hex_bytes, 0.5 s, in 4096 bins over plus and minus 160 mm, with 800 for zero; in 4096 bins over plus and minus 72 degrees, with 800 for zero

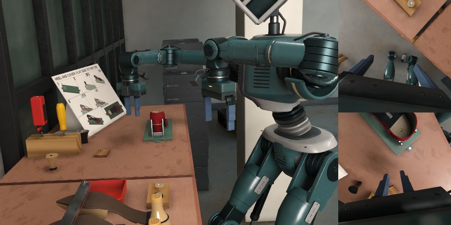R -161 374 1502, 0 100 0, 87 0 -49, 30. L 128 312 1100, 1 100 0, -43 0 90, 110. Base. Camera 503, -1 25 97, 100 5 0

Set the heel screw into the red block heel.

22F65C9ED7FF7FDB2AB9B800800800800800800000800800800
